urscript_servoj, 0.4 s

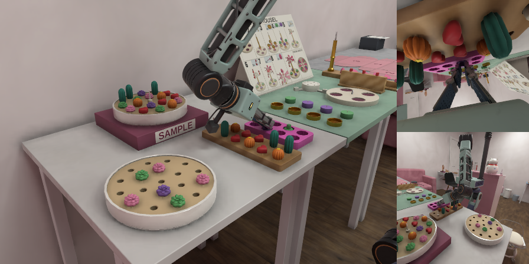R joints -30 63 8 85 -49 80 -23, 478 92 44, 0 -82 -58, 100 0 0, 11. Torso joints 333. Camera 3 754 377, 68 -60 -41, -67 -74 -2
servoj([-0.5221, 1.0981, 0.1436, 1.4862, -0.8583, 1.3991, -0.4019])
rq_move(235)
set_torso([0.333])

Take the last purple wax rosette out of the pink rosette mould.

servoj([-0.4878, 0.9987, 0.1899, 1.5541, -0.8488, 1.3812, -0.4097])
rq_move(240)
